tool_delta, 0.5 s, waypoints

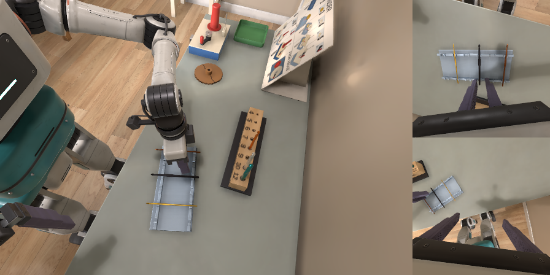R -266 424 5, 6 99 8, -67 10 -73, 128. L -25 590 240, 14 98 -12, -11 13 99, 24. Base. Camera 678, 6 87 49, 100 -7 0

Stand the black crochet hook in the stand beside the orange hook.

R500500500500500500500 L526492519488488519500 B500500500
